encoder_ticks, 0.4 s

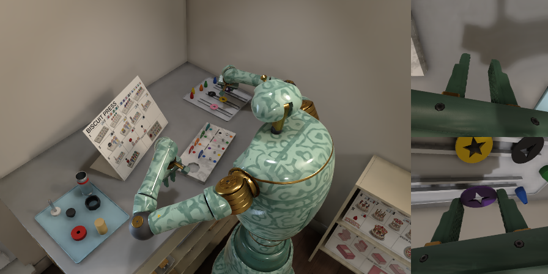R joints 63 53 -53 86 71 -107 123, 591 -469 78, 33 -43 -84, 89 45 12, 45. L joints 67 52 -59 127 127 -133 114, 389 222 105, 0 0 -100, 6 100 0, 26. Torso joints 312. Base. Camera -201 756 1215, 42 -54 -73, -78 -62 2
2760,2650,1450,3023,2853,835,3446,45,2810,2639,1373,3495,3494,535,3345,26,312,0,0,2048

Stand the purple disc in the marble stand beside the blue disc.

2751,2663,1479,3071,2780,1143,3058,41,2810,2639,1373,3495,3494,535,3345,26,312,0,0,2048
